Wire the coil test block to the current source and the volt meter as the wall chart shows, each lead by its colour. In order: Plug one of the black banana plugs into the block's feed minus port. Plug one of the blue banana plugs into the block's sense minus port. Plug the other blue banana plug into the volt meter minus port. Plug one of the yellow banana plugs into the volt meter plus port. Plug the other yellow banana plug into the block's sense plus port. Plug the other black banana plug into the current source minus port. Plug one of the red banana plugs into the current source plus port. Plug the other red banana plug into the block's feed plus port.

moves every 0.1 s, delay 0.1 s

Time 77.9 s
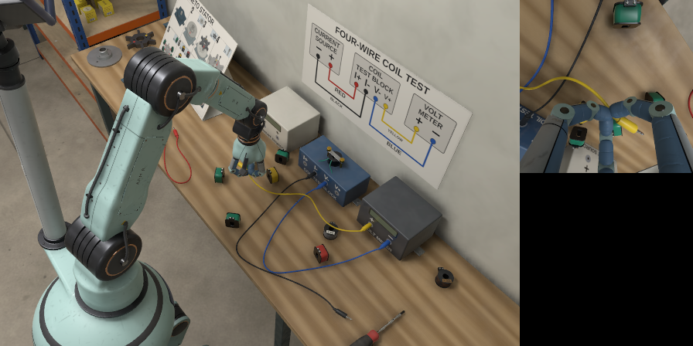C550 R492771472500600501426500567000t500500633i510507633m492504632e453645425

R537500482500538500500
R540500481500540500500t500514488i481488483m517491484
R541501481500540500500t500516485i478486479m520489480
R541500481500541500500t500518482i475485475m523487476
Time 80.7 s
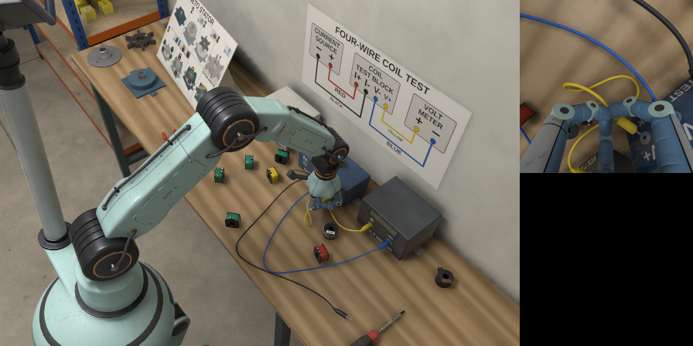C550 R541786454498600498569503572000t500500633i510507633m491504632e482668424

R504500503
R504500503
R503502502
R503503501
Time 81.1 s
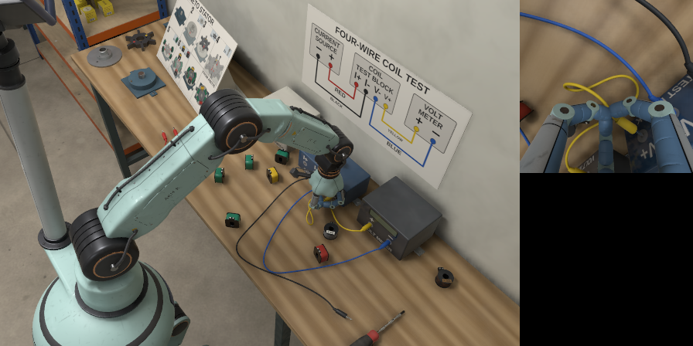C550 R542786456496600497570505572000t500500633i510507633m491504632e484670425

R504502501
R504500502500501500500
R504499503502503497500
R504498505505505494500t500514488i481488483m518491484
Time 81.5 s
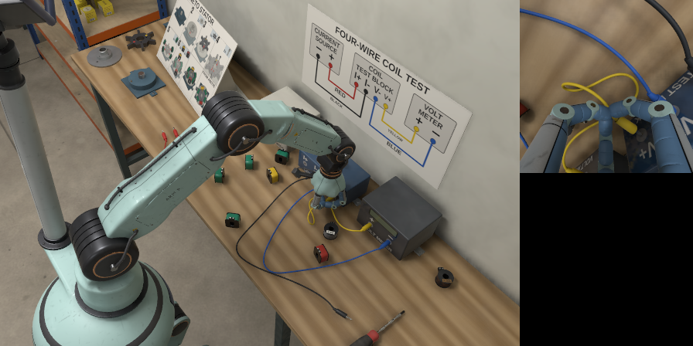C550 R544787456497600497570504571000t500499633i510506633m491504632e485672425

R504498505506506493500t500517485i478486479m521489481
R505498506506506493500t500519482i475485475m523488477
R508499507t500521479i473484470m525486472
R512498509502501497500t500523476i471483466m527485468
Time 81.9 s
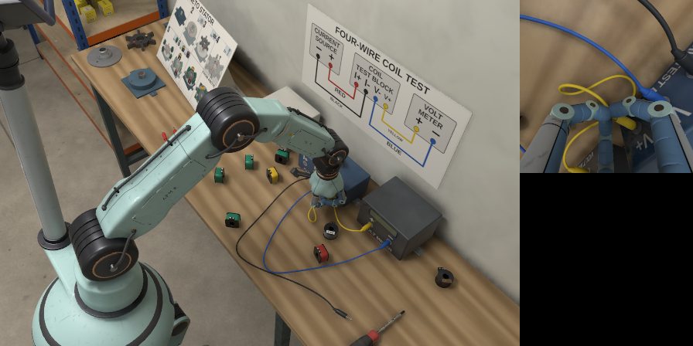C550 R545787458505600504575494565000t500499633i510506633m491504632e482668424

R514499511t500525473i470482462m529484464
R516498512m529485464
hold
R514499510
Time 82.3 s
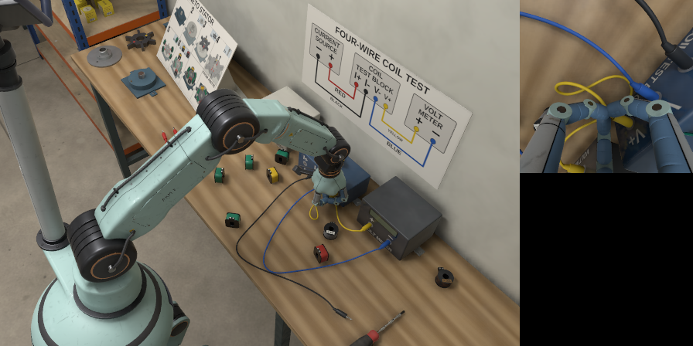C550 R547786459506600505576492565000t500496633i509503633m493500632e483670424

hold
Rt500528474i470485463
R513499509
R508499505
R504500502
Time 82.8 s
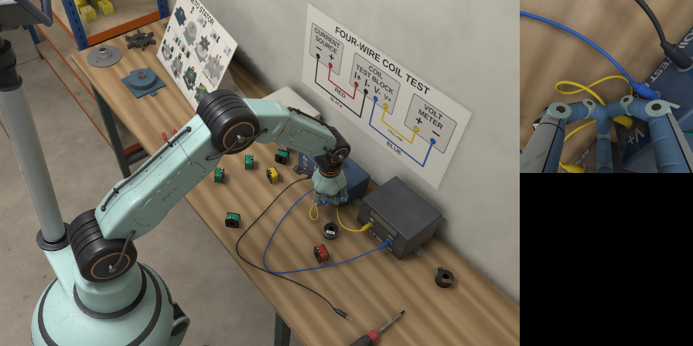C550 R547786459507600505576491565000t500496633i509503633m493500632e483670424

R502500500
R500500499t500527475m527488465
Rt500519482i475487474m522490474
Rt500502494i489494491m508498491
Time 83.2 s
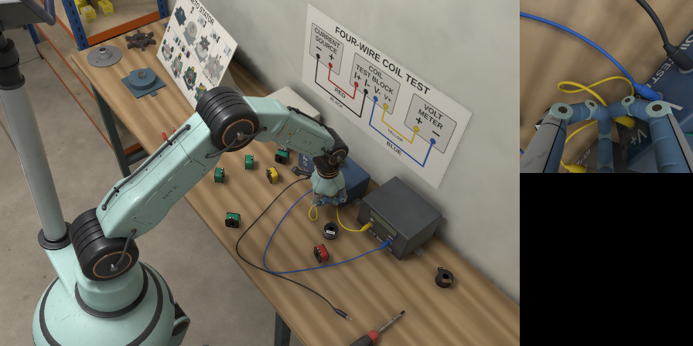C550 R546786459508600506576490565000t500498633i509505633m493502633e482668424

Rt500490499i501501499m497504499
Rt500488500i503503500m495505500
Rt500488501i503505501
Rt500491501m497503501
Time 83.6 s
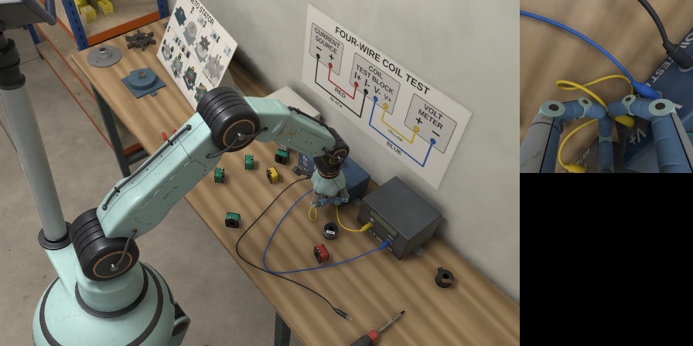C550 R547786459508600506576490565008t500488632i512505632m490505632e482668424

Rt500498500i501502500
R500499500i501501500m498502500
R498495499
R497490497
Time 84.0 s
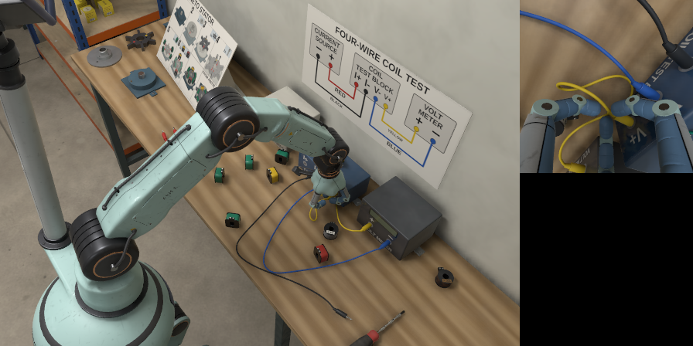C550 R547786459508600506576490565015t500484632i513508633m488507632e482668424

R494482491499502501500
R493476484499504501500
R494476473500508501500
R495481462500512501500t500495500i504502499m496502500
